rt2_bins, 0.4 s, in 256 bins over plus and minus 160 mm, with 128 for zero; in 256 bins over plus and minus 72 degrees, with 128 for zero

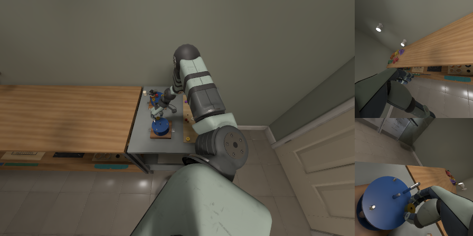R 460 -346 89, -1 0 -100, 59 81 0, 16, tips 12 25 104, 20 53 105, 5 54 104, -9 34 51. L 511 276 422, 0 0 -100, -100 0 0, 81, tips 13 10 103, 18 -89 104, 3 -89 105, -11 -90 102. Base. Head -54 55. Camera 96 -60 734, 33 -46 -82, -81 -59 0

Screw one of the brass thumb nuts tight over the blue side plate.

0 129 128 127 128 128 68 251 128 130 127 128 126 127 128 125 127 128 128 126 128 128 128 128 128 128 0 128 128 128 128 128 128 128 128 128 128 128 128 128 128 128 128 128
